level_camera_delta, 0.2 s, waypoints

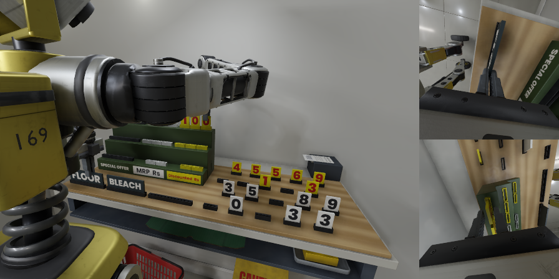R -10 144 834, 0 100 0, -27 0 -96, 22. L -431 331 678, 0 100 0, 28 0 96, 5. Base. Camera 399, 1 28 96, 100 -2 0

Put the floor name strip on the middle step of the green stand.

R500500500500500500503 L500500500500500500495 B500500500
